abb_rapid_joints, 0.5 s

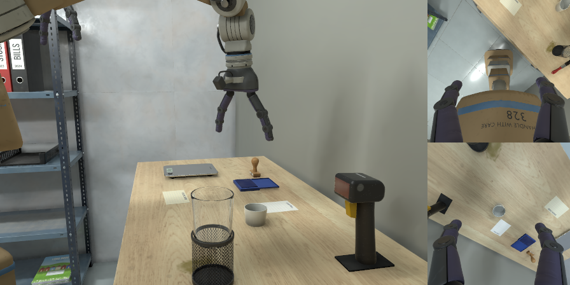R joints 121 -4 129 80 57 28 111, 481 -417 265, 14 2 -99, 13 99 4, 126, tips 0 -74 146, 0 74 147. L joints 159 -16 -114 74 -65 75 -88, 285 -10 491, 0 0 -100, 0 -100 0, 126, tips 0 75 146, 0 -74 147. Torso joints 674. Camera -177 -787 375, 81 56 -18, 57 -82 -1
T_ROB_R: MoveAbsJ [121.3,-3.6,129.1,80.4,57.1,28.2,110.5], vmax, fine, tool0;
T_ROB_R: g_MoveTo 126.1;
T_ROB_R: Set_thumb [0.0,-74.4,146.1];
T_ROB_R: Set_index [0.0,73.6,146.7];
T_ROB_L: MoveAbsJ [159.0,-15.5,-113.9,73.7,-65.1,75.3,-87.9], vmax, fine, tool0;
T_ROB_L: g_MoveTo 126.1;
T_ROB_L: Set_thumb [0.0,74.6,146.0];
T_ROB_L: Set_index [0.0,-74.1,146.5];
Set_torso [673.8];

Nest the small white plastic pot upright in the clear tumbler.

T_ROB_R: MoveAbsJ [101.6,-0.9,127.0,60.0,56.7,15.5,127.0], vmax, fine, tool0;
T_ROB_L: MoveAbsJ [159.0,-15.5,-113.7,73.8,-65.3,75.2,-87.9], vmax, fine, tool0;
